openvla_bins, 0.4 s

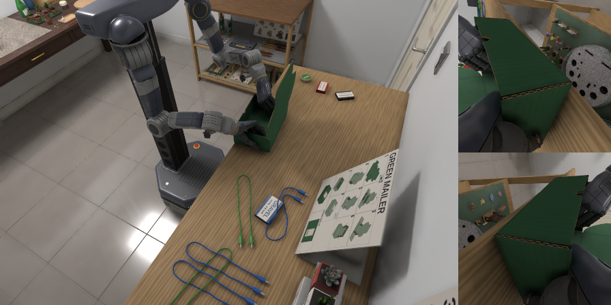R 116 -33 1083, 66 70 27, 43 -64 64, 6, tips 15 35 124, 21 56 124, 5 55 125, -12 55 121, -27 55 109. L 210 -204 1215, 76 52 40, 33 -83 45, 5, tips 14 -45 124, 21 -66 124, 4 -65 125, -12 -64 121, -28 -65 109. Base. Camera 848, -5 -63 -77

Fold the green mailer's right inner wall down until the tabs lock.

156 125 128 128 134 136 0 128 128 128 128 128 128 128 128 128 128 128 128 128 128 128 164 128 127 129 135 137 0 127 130 129 128 127 129 128 127 128 128 127 129 128 128 128 128 128 128
